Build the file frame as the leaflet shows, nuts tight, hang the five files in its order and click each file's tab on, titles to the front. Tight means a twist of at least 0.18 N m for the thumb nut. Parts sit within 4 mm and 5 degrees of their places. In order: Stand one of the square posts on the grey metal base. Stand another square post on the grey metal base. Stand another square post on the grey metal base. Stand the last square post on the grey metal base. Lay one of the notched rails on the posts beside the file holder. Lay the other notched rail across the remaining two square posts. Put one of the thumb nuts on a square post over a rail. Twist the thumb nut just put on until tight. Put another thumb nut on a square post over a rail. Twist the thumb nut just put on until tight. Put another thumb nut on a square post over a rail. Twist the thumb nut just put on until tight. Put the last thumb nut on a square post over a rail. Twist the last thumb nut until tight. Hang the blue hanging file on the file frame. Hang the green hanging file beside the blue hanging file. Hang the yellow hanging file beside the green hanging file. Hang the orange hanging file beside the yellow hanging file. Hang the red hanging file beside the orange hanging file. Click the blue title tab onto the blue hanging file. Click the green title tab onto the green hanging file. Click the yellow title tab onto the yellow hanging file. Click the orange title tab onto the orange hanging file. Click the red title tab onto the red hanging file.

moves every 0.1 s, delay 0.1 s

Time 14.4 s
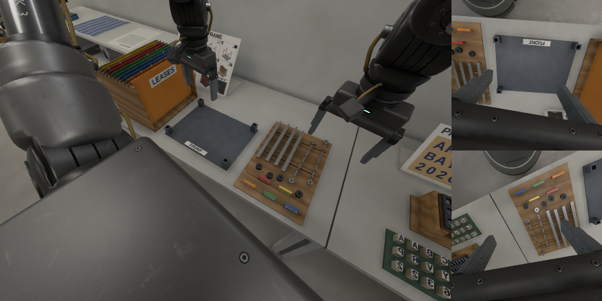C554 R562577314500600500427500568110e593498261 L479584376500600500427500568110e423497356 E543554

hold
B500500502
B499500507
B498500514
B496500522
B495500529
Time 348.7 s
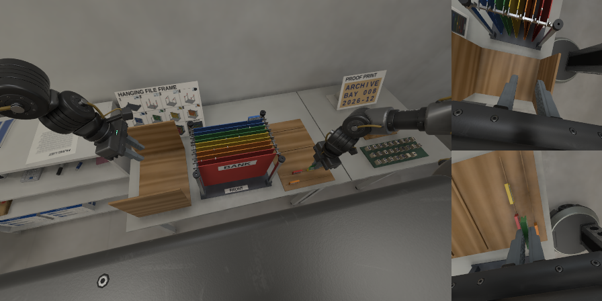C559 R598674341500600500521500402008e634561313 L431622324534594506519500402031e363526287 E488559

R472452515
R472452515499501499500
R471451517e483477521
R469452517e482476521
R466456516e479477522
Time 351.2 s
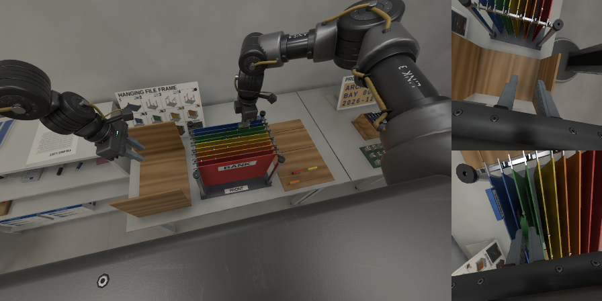C559 R518640369500600500519500402008e570545349 L431622324534594506519500402031e363526288 E488559

R501500500
R501501500
R500503500
R500504500
R500505500
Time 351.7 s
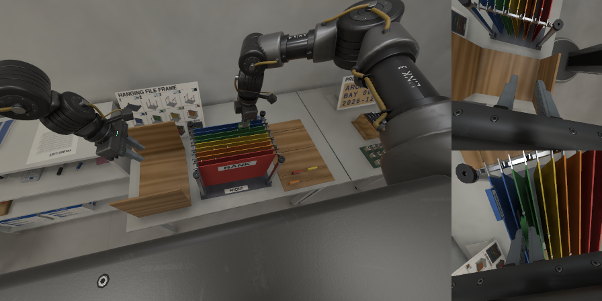C559 R518640369500600500519500402008e569546349 L431622324534594506519500402031e363526288 E488559

R500505500
R500505500
R500505500
R500505499
R500506499
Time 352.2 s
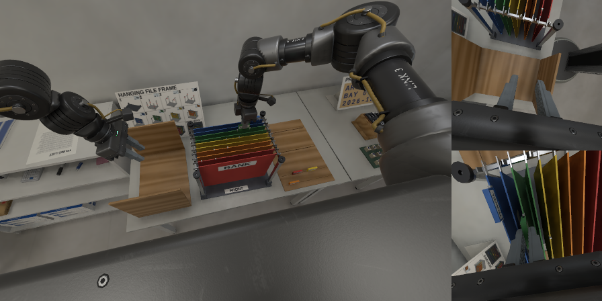C559 R518643369500600500519500402008e569547349 L431622324534594506519500402031e363526288 E488559

R500508499
R500500500
hold
hold
hold
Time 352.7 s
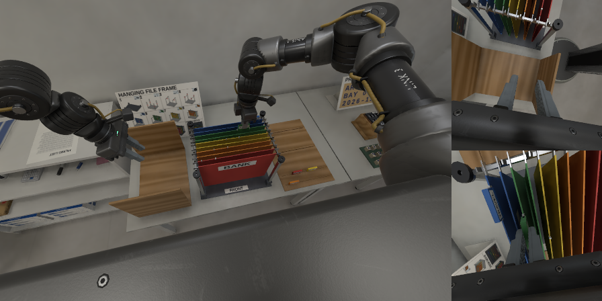C559 R518643369500600500519500402008e569547349 L431622324534594506519500402031e363526287 E488559

hold
hold
R501496499
R501492500
R500492500
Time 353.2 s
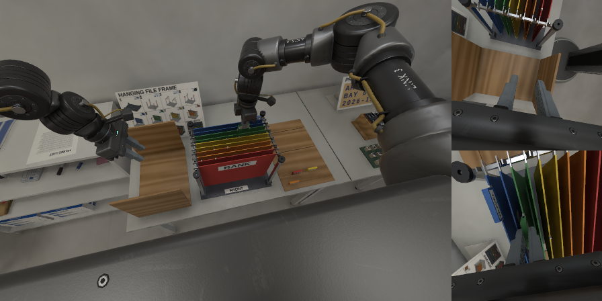C559 R518642369500600500519500402008e570546349 L431622324534594506519500402031e363526288 E488559

hold
hold
hold
hold
hold
R500502500
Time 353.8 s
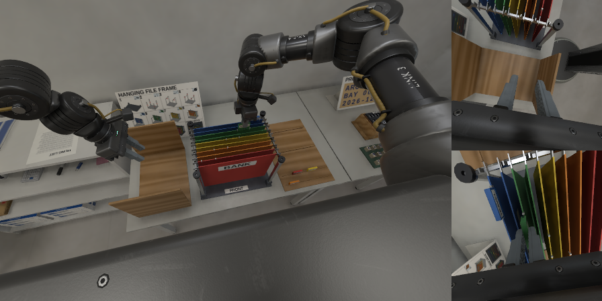C559 R518641369500600500519500402008e570546349 L431622324534594506519500402031e363526287 E488559

R500503500
R500505499
R500505500
R500506500
R500505500
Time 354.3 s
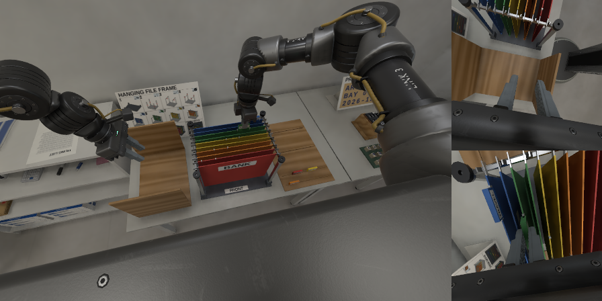C559 R518643369500600500519500402008e569547349 L431622324534594506519500402031e363526288 E488559

R500506499
R500505500
R500505500
R501505500
R500500500
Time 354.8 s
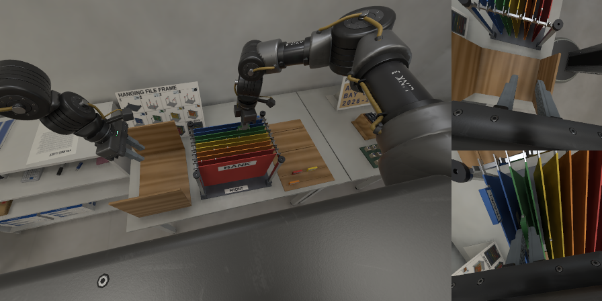C559 R518645369500600500519500402008e569549349 L431622324534594507519500402031e363526288 E488559

hold
hold
R501500500
hold
hold
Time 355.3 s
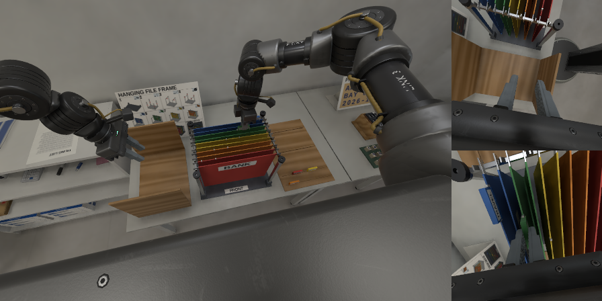C559 R518644369500600500519500402008e569549349 L431622324534594506519500402031e363526288 E488559

R501500500500500500514
R501500500500500500512
hold
R500500500
hold
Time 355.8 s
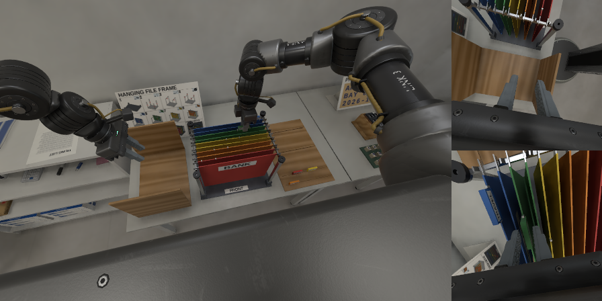C559 R518644369500600500519500402020e570549349 L431622324534594506519500402031e363526288 E488559

hold
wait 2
R501487500
R504475499500500500504
R518470497
R535475494e532476494
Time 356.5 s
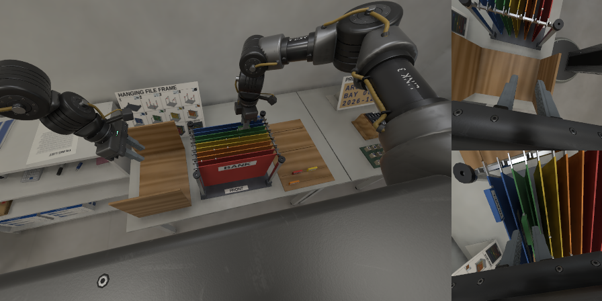C559 R519638368500600500519500402020e574544348 L431622324534594506519500402031e363526287 E488559

R547485493499499500500e540477491
R553493493e545484488
R556499492
R556499492500499500500
R554501492
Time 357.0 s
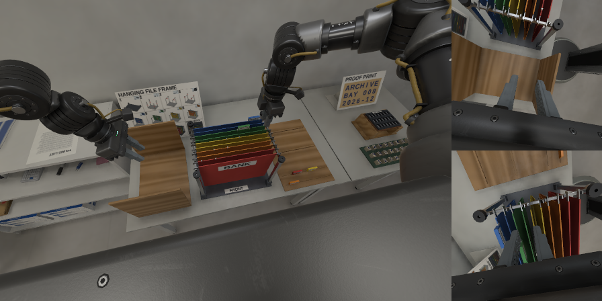C559 R546633365500600500520500402024e597537342 L431622324534594506519500402031e363526287 E488559

R554503492
R553508491
R552515491
R548524491500499500500
R543531492
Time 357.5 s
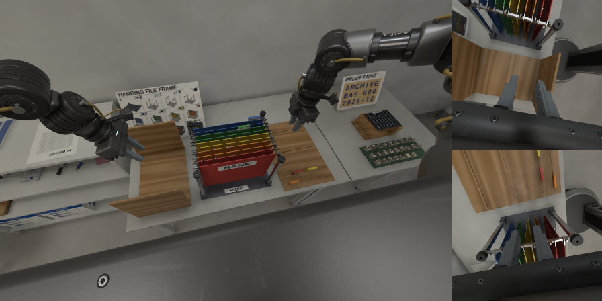C559 R571637361500600500521500402024e618541330 L431622324534594506519500402031e363526288 E488559

R539538491
R534541492500500499500
R531543492
R530545492
R530545493
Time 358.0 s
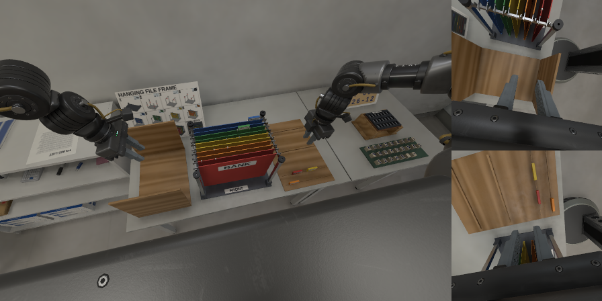C559 R590659356500600500522500402024e626553323 L431622324534594506519500402031e363526287 E488559

R530546492
R530545492
R529545492e504527490
R530545492e502529491
R528544492
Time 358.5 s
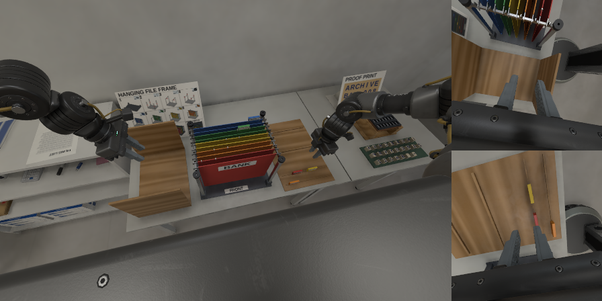C559 R604680353500600499522499402024e628566319 L431622324534594507519500402031e363527288 E488559

R523543494
R516540496
R509535498
R504527499
R501516499
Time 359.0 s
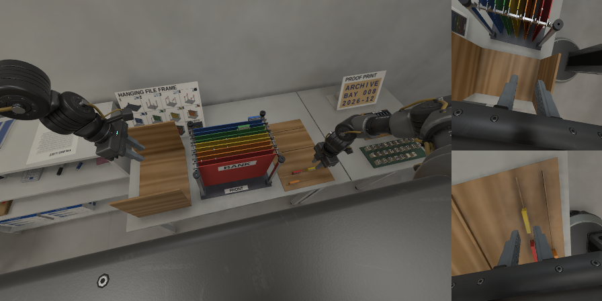C559 R613701350500600500521500402024e623579319 L431622324534594506519500402031e363526287 E488559

hold
hold
hold
hold
R501508501
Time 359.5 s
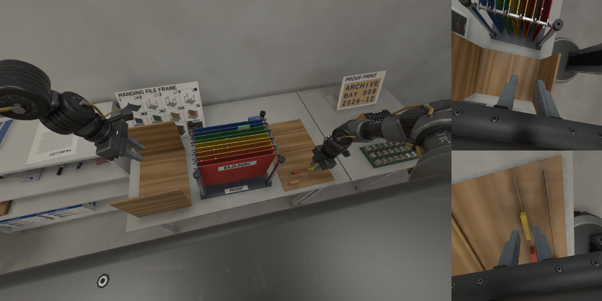C559 R613703350500600500521500402024e623580319 L431622324534594506519500402031e363526288 E488559

R502515501
R501516500
R500510500
R500505500
R499503500
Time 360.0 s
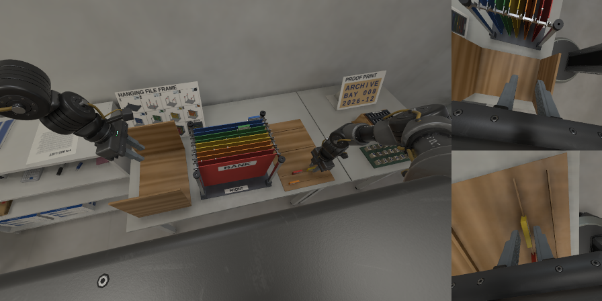C559 R614709350500600500521500402024e619585319 L431622324534594506519500402031e363526287 E488559

hold
hold
hold
R501500500500500500476
hold
hold
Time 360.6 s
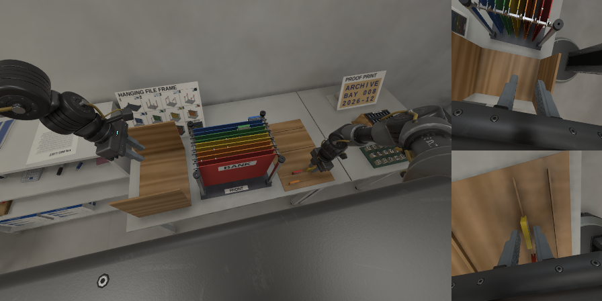C559 R614710350500600500521500402024e619586319 L431622324534594506519500402031e363526287 E488559

hold
hold
hold
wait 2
R499490500
R499480500
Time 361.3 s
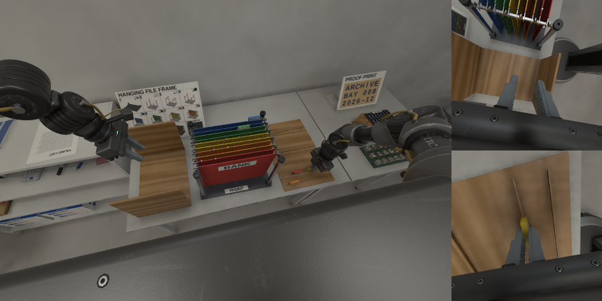C559 R614708350500600500521500402008e620585319 L431622324534594506519500402031e363526287 E488559

R500468500
R499459499e519467498
R494451500
R486448502
R477449503
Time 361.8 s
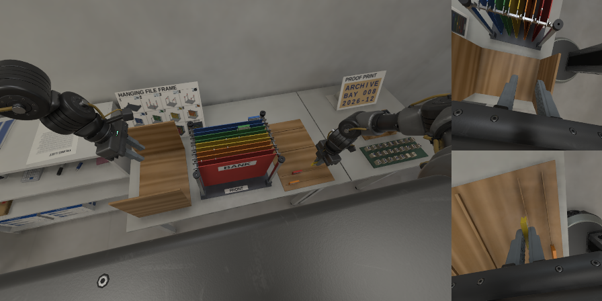C559 R611688351500600501521501402008e629569317 L431622324534594506519500402031e363526288 E488559

R470451504
R467453505499501500500
R466452505e498476507
R466453505e495478509
R466453505e492478512
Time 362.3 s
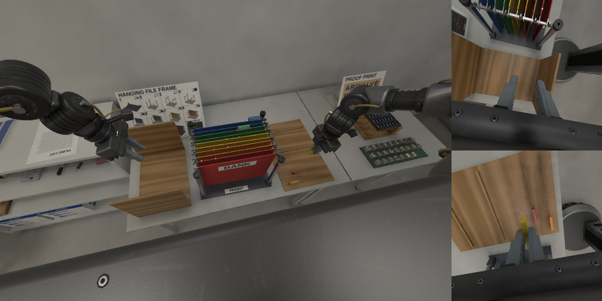C559 R595663353500600501521501402008e630557318 L431622324534594506519500402031e363527288 E488559

R466453505499501500500e489479514
R465453505e488477513
R462456504
R458460504
R453468503
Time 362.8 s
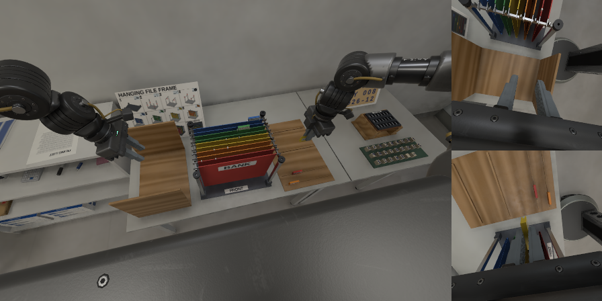C559 R577641355500600500520500402008e623546326 L431622324534594506519500402031e363527288 E488559

R448474503500501500500e463480527
R445485502e458481528
R443491501e452486528
R442498500
R441500500
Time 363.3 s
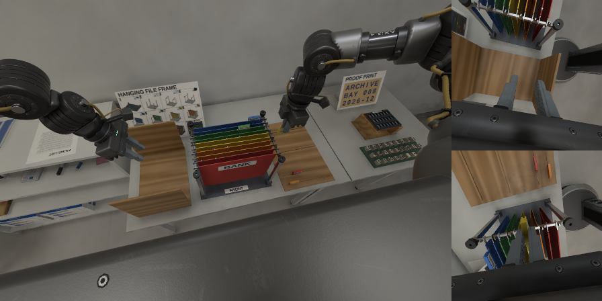C559 R547633356500600500519500402008e602539340 L431622324534594506519500402031e363526288 E488559

R442502500
R442502500
R442502500e445496514
R443501500e442491510
R446501501e444494506
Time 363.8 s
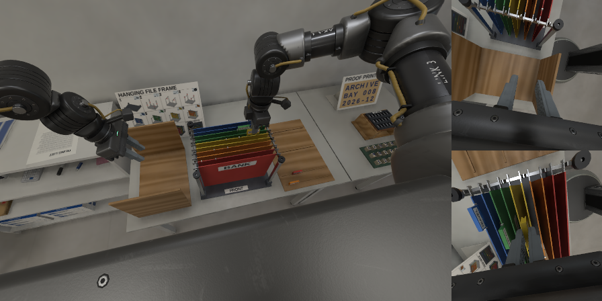C559 R517634356500600500519500402008e574539348 L431622324534594506519500402031e363526288 E488559

R452504500e454502504
R469510500
R486515500
R498515500
R502508500
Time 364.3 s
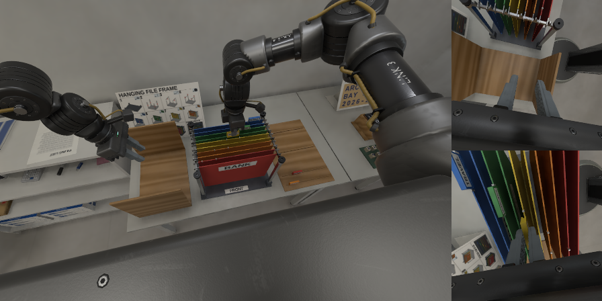C559 R506640356500600500519500402008e560543349 L431623324534594506519500402031e363527288 E488559

R502503500
hold
hold
hold
hold
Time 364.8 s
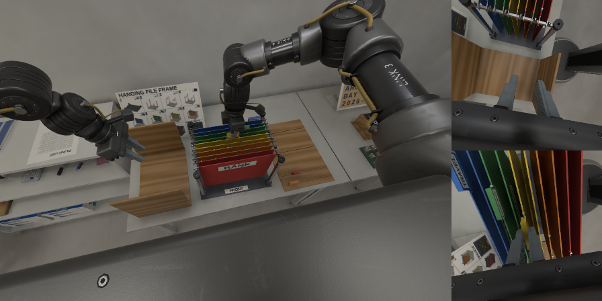C559 R507640357500600500519500402008e561544349 L431623324534594506519500402031e363527288 E488559

R500500500
R499501500
R499503499
R499504499
R500505500
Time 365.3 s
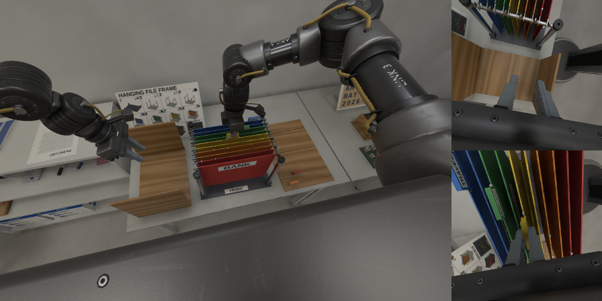C559 R506642357500600500519500402008e560544349 L431623324534594506519500402031e363527288 E488559

R500505500
R500505500
R500505500
R500500500
hold
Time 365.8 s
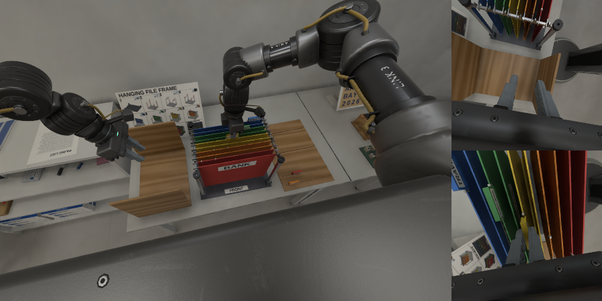C559 R506643357499600500519500402008e560546350 L431623324534594507519500402031e363527288 E488559

hold
hold
hold
hold
hold
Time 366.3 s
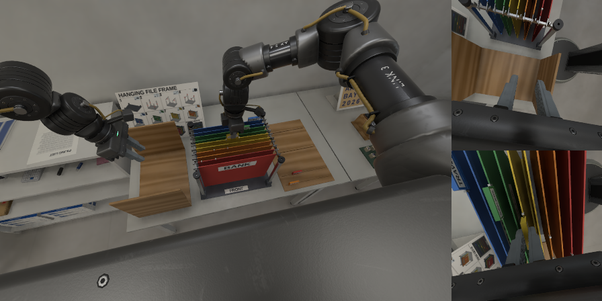C559 R506642357500600500519500402008e560545349 L431623324534594506519500402031e363527288 E488559

R500498500
R500495500
hold
hold
hold
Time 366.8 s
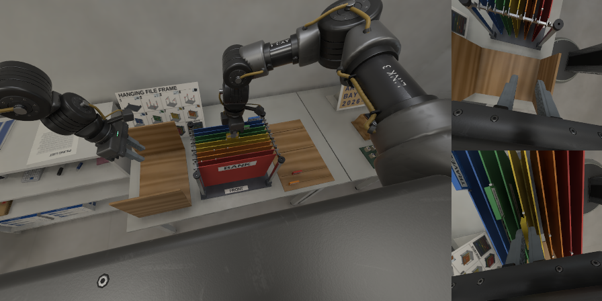C559 R506641357500600500519500402008e560544349 L431623324534594506519500402031e363527288 E488559

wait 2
R501500500
R502501500
R502503500
R501505500
R500505500
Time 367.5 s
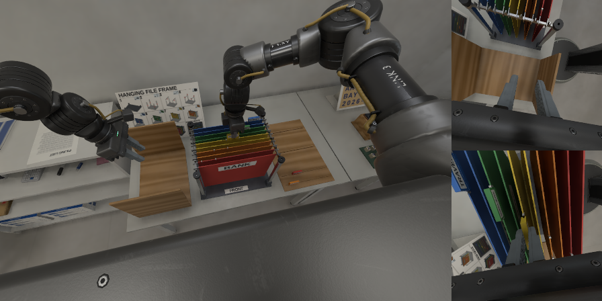C559 R507642357500600500519500402008e560545349 L431623324534594506519500402031e363527288 E488559

R500505500
R500505500
R500506500
R500500500
hold
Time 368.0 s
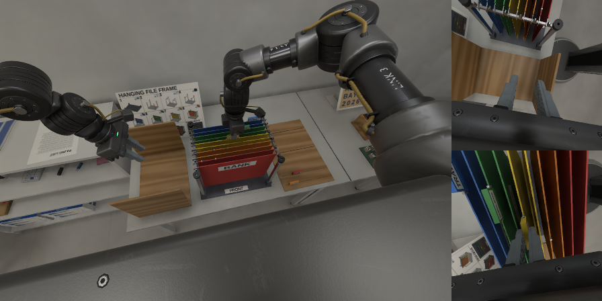C559 R507644357500600500519500402008e560547350 L431623324534594507519500402031e363527288 E488559

hold
hold
hold
hold
R500495500
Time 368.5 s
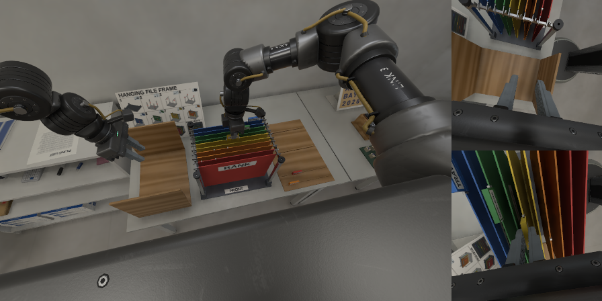C559 R506644357500600500519500402008e560546349 L431623324534594506519500402031e363527288 E488559

R500491500
R500492500
hold
R500499499
hold
hold
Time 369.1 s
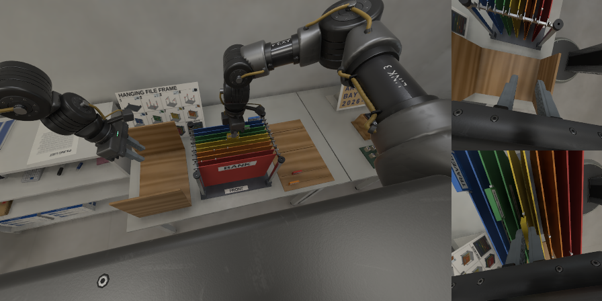C559 R506641357500600500519500402008e560545349 L431623324534594506519500402031e363527288 E488559

hold
R499501500
R499503499
R499505499
R500505500
R500505501
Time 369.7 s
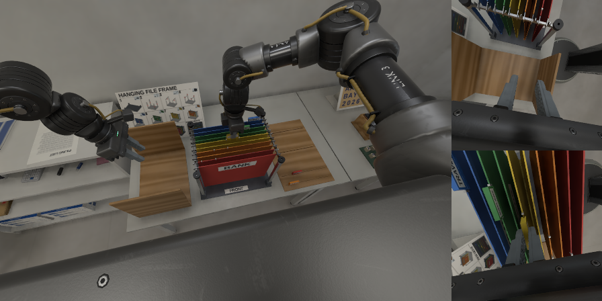C559 R506642356500600500519500402008e560546349 L431623324534594506519500402031e363527288 E488559

R501506500
R500500500
hold
hold
hold
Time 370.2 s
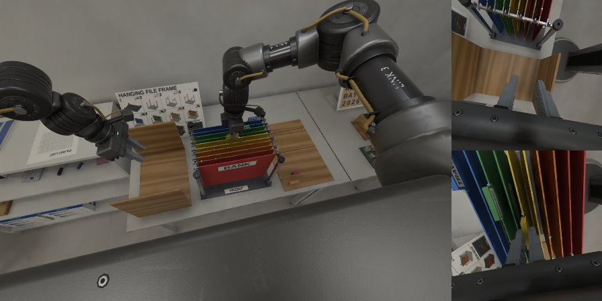C559 R506642356500600500519500402008e560546349 L431623324534594506519500402031e363527288 E488559

hold
hold
R501500500
R501499500
R501496500
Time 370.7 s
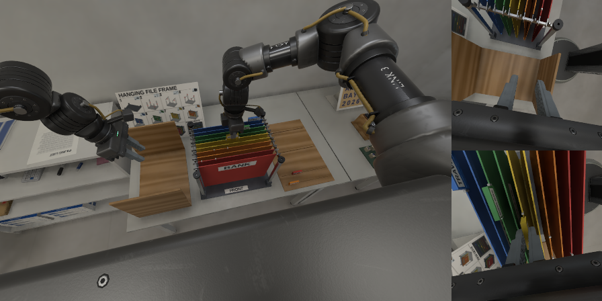C559 R506642356500600500519500402008e560546349 L431623324534594506519500402031e363527288 E488559

R500495500
hold
hold
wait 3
R501501500
R502503500
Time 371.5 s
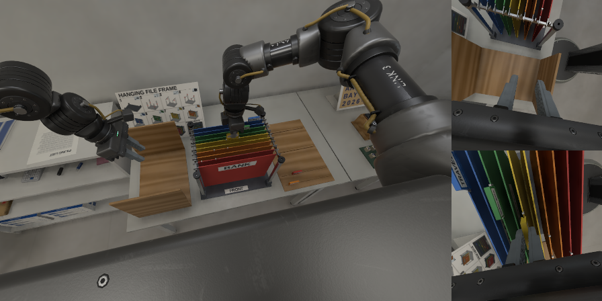C559 R506641356500600500519500402008e560545349 L431623324534594506519500402031e363527288 E488559

R502505500
R501505500
R500505500
R500506500
R500506500
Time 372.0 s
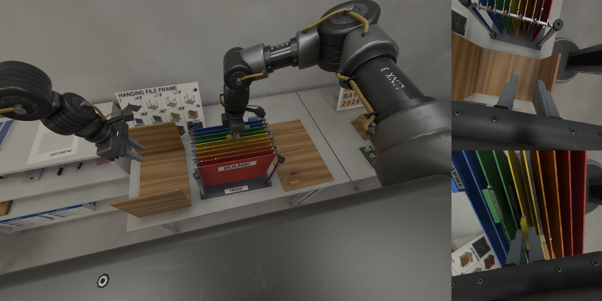C559 R506644356500600500519500402008e560547349 L431623324534594506519500402031e363527288 E488559

R500506499
R500505499
R500505499
R500500500500500500500
hold
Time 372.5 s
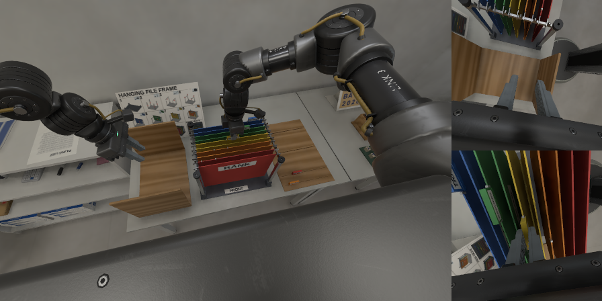C559 R506645357500600500519500402008e560548350 L431623324534594507519500402031e363527288 E488559

hold
hold
hold
hold
R500500500500500500514
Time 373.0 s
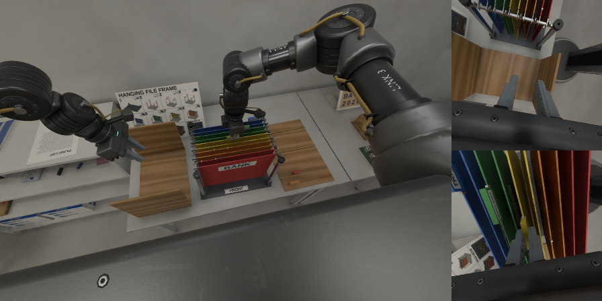C559 R506645357500600500519500402008e560548349 L431623324534594506519500402031e363527288 E488559

R500500500499500500512
hold
hold
hold
hold
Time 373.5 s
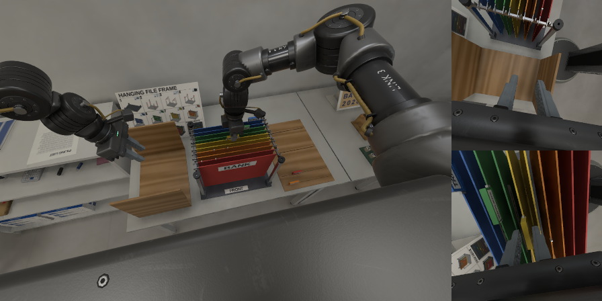C559 R506645357500600499519499402020e560548349 L431623324534594506519500402031e363527288 E488559

hold
hold
hold
R501487499
R505474499500500500504
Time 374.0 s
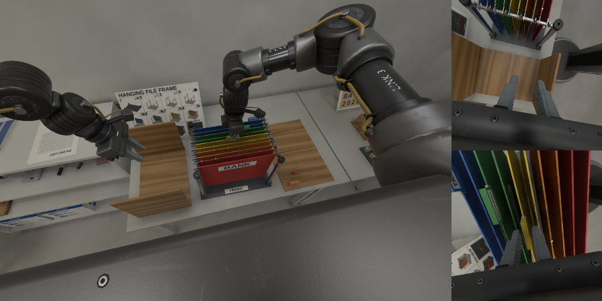C559 R507642356500600500519499402020e560547349 L431623324534594506519500402031e363527287 E488559

R519469498
R536476496500499500500
R549486495
R555494495e552492492
R556499495e552495489
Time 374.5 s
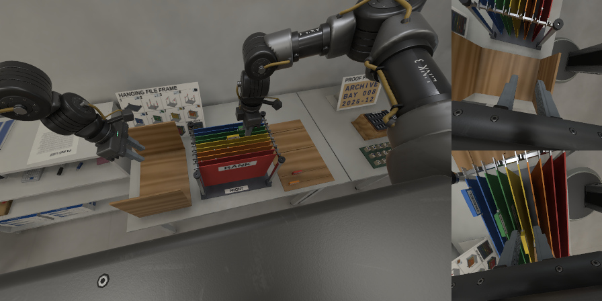C559 R527633354500600500520500402024e579539347 L431623324534594506519500402031e363527288 E488559

R556499495500499500500e552496486
R554499494e551498483
R555499494e553498479
R555501493e549501477
R555502493500499500500
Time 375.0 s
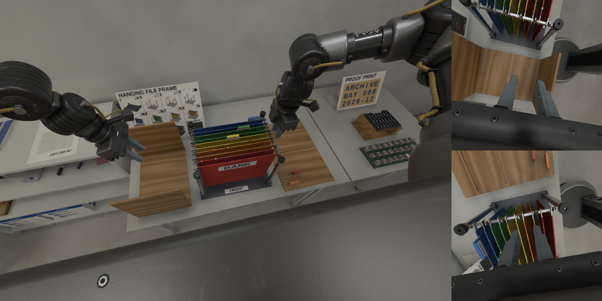C559 R552633352500600500521500402024e606538338 L431623324534594506519500402031e363527288 E488559

R554509492
R551519490
R541530487
R532539486
R521546485e511525490
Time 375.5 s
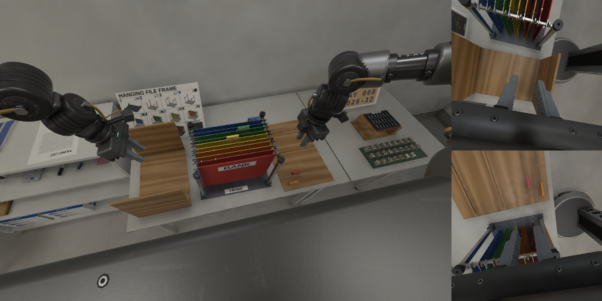C559 R576647346500600500522500402024e624546325 L431623324534594507519500402031e363527288 E488559

R515550485e506525494
R510551485e501528497
R509551485500500500500e500529497
R509552484e497530498
R509552485e499533494
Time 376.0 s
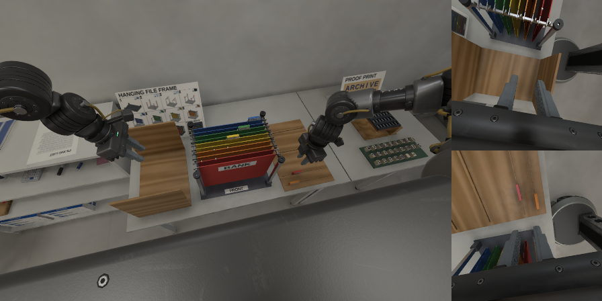C559 R581671338500600499522499402024e625560324 L431623324534594506519500402031e363527288 E488559

R509552485e500536491
R509552485
R507548488
R504542491
R502537495
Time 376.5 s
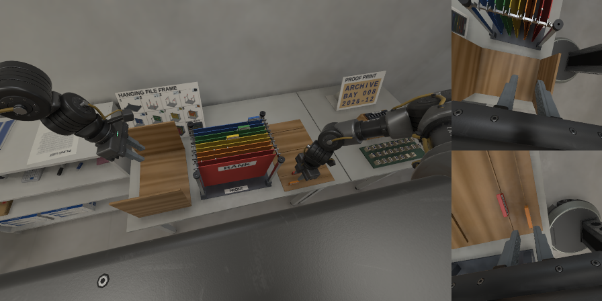C559 R585696332500600499522499402024e622577321 L431623324534594506519500402031e363527288 E488559

R501530498
R500517500
hold
hold
hold
hold
